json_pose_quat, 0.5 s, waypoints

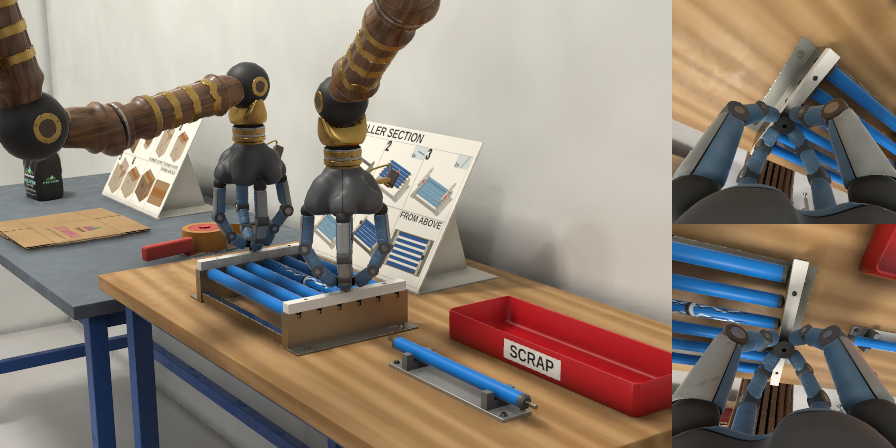R 593 2 100, 0 0 -100, -56 -83 0, 26, tips 0 -23 178, 23 0 178, 0 23 178, -23 1 177. L 591 316 100, 0 0 -100, 98 -19 0, 26, tips 0 24 177, 22 0 177, 0 -21 177, -23 -1 177. Base. Camera -309 -1430 582, 51 83 -23, 85 -53 -2
{"right": {"position": [0.593, 0.002, 0.100], "rotation": [0.001, 0.956, -0.294, 0.001], "gripper": 0.026, "thumb": [0.000, -0.023, 0.178], "index": [0.023, 0.000, 0.178], "middle": [0.000, 0.023, 0.178], "ring": [-0.023, 0.001, 0.177]}, "left": {"position": [0.591, 0.316, 0.100], "rotation": [0.001, -0.772, -0.636, 0.000], "gripper": 0.026, "thumb": [0.000, 0.024, 0.177], "index": [0.022, 0.000, 0.177], "middle": [0.000, -0.021, 0.177], "ring": [-0.023, -0.001, 0.177]}, "base": [0.000, 0.000, 0.000]}

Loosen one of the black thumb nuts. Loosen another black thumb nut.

{"right": {"position": [0.592, 0.001, 0.101], "rotation": [0.002, 0.895, -0.446, 0.000], "gripper": 0.036, "thumb": [0.000, -0.030, 0.178], "index": [0.029, 0.000, 0.178], "middle": [0.000, 0.029, 0.178], "ring": [-0.029, 0.001, 0.177]}, "left": {"position": [0.592, 0.315, 0.102], "rotation": [0.001, -0.865, -0.502, 0.001], "gripper": 0.035, "thumb": [0.000, 0.030, 0.177], "index": [0.029, 0.000, 0.177], "middle": [0.001, -0.029, 0.177], "ring": [-0.029, -0.001, 0.178]}}
